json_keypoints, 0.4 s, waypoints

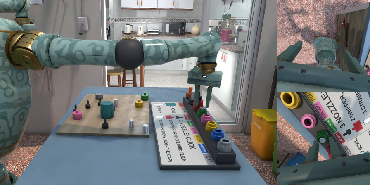R 315 -762 93, 1 1 -100, 8 100 1, 28. L 440 130 231, 0 0 -100, 0 -100 0, 110. Base. Camera -536 -800 384, 91 30 -30, 32 -95 1
{"right": {"points": [314.2, -763.1, 213.3, 313.4, -785.7, 93.1, 317.2, -738.2, 93.6]}, "left": {"points": [440.3, 129.7, 350.9, 440.2, 64.8, 230.8, 440.1, 194.8, 231.0]}, "base": [0.0, 0.0, 0.000]}

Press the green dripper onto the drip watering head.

{"right": {"points": [330.4, -692.9, 236.6, 334.3, -716.0, 116.6, 328.7, -668.7, 116.7]}, "left": {"points": [440.3, 130.1, 350.9, 440.3, 65.1, 230.9, 440.2, 195.1, 230.9]}, "base": [-0.6, -0.2, 0.000]}
